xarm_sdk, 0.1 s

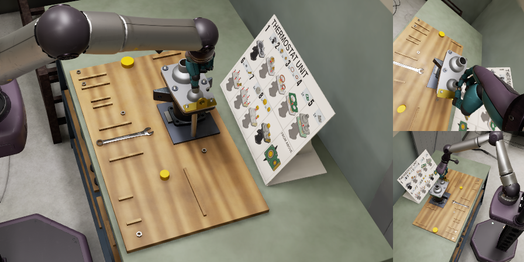R 595 -38 1052, 0 -20 -98, 28 94 -19, 2, tips 18 35 106, 19 59 107, 7 45 62, -10 43 56, -22 41 51. Base. Camera 175 -1045 2104, 26 61 -75, 94 -35 5
arm.set_servo_cartesian([594.9, -38.3, 1052.1, -169.0, 3.3, 164.0])
arm.set_gripper_position(19)
arm.move_thumb(17.7, 34.8, 105.7)
arm.move_index(18.9, 58.9, 107.3)
arm.move_middle(6.6, 45.2, 62.5)
arm.move_ring(-9.9, 43.3, 55.6)
arm.move_little(-21.8, 41.5, 50.5)
base.move(0.0, 0.0, 0.0)

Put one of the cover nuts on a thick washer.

arm.set_servo_cartesian([626.1, 43.7, 1052.0, -175.5, -0.3, 185.9])
arm.set_gripper_position(3)
arm.move_thumb(18.3, 38.3, 104.2)
arm.move_index(19.5, 54.3, 105.0)
arm.move_middle(6.6, 45.2, 62.4)
arm.move_ring(-10.0, 43.5, 55.5)
arm.move_little(-21.4, 41.5, 50.5)
